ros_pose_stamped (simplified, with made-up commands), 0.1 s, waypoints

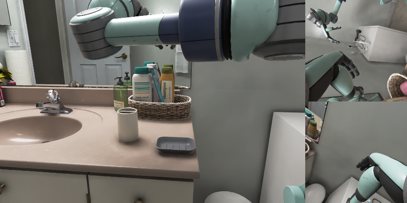R 522 14 384, 0 0 -100, 100 0 0, 96, tips 15 -12 123, 21 106 124, 4 106 125, -13 107 122. L 582 425 322, 66 -21 -72, 20 98 -10, 30, tips 15 -24 124, 21 -69 125, 4 -70 125, -13 -70 121. Camera -278 377 345, 95 12 -28, 12 -99 -1
right_pose: {position: {x: 0.5220, y: 0.0136, z: 0.3839}, orientation: {x: 0.708, y: 0.707, z: -0.001, w: 0.000}}
right_gripper: {position: 0.0960}
right_thumb: {thumb_x: 0.0149, thumb_y: -0.0120, thumb_z: 0.1231}
right_index: {index_x: 0.0211, index_y: 0.1056, index_z: 0.1242}
right_middle: {middle_x: 0.0039, middle_y: 0.1063, middle_z: 0.1253}
right_ring: {ring_x: -0.0126, ring_y: 0.1067, ring_z: 0.1216}
left_pose: {position: {x: 0.5823, y: 0.4251, z: 0.3216}, orientation: {x: 0.074, y: 0.925, z: -0.083, w: 0.365}}
left_gripper: {position: 0.0299}
left_thumb: {thumb_x: 0.0147, thumb_y: -0.0243, thumb_z: 0.1242}
left_index: {index_x: 0.0206, index_y: -0.0687, index_z: 0.1250}
left_middle: {middle_x: 0.0045, middle_y: -0.0697, middle_z: 0.1254}
left_ring: {ring_x: -0.0126, ring_y: -0.0696, ring_z: 0.1213}

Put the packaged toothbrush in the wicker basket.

right_pose: {position: {x: 0.5225, y: 0.0141, z: 0.3841}, orientation: {x: 0.708, y: 0.707, z: 0.000, w: 0.000}}
left_pose: {position: {x: 0.5668, y: 0.4193, z: 0.3296}, orientation: {x: 0.076, y: 0.925, z: -0.086, w: 0.364}}
left_gripper: {position: 0.0302}
left_thumb: {thumb_x: 0.0146, thumb_y: -0.0244, thumb_z: 0.1242}
left_index: {index_x: 0.0206, index_y: -0.0685, index_z: 0.1249}
left_middle: {middle_x: 0.0045, middle_y: -0.0698, middle_z: 0.1253}
left_ring: {ring_x: -0.0125, ring_y: -0.0689, ring_z: 0.1215}
